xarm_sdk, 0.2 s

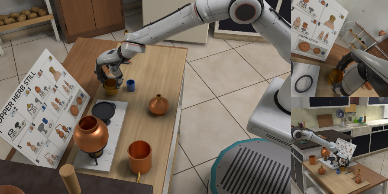R 791 275 835, 3 0 -100, 100 -1 3, 56, tips 21 26 177, 34 103 178, 9 104 179, -14 57 94, -30 55 85. Camera 59 1012 1788, 41 -56 -72, -82 -56 -3
arm.set_servo_cartesian([790.8, 274.9, 834.6, 178.4, -0.1, 89.6])
arm.set_gripper_position(352)
arm.move_thumb(21.3, 25.7, 176.8)
arm.move_index(33.6, 102.7, 178.1)
arm.move_middle(8.7, 104.1, 178.5)
arm.move_ring(-13.8, 57.3, 93.7)
arm.move_little(-30.0, 55.1, 84.9)

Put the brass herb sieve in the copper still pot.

arm.set_servo_cartesian([790.7, 274.9, 834.6, 178.4, 0.0, 89.6])
arm.set_gripper_position(256)
arm.move_thumb(21.3, 26.8, 176.8)
arm.move_index(33.6, 101.1, 178.2)
arm.move_middle(8.7, 101.8, 177.7)
arm.move_ring(-13.7, 57.4, 93.1)
arm.move_little(-29.6, 55.1, 84.8)
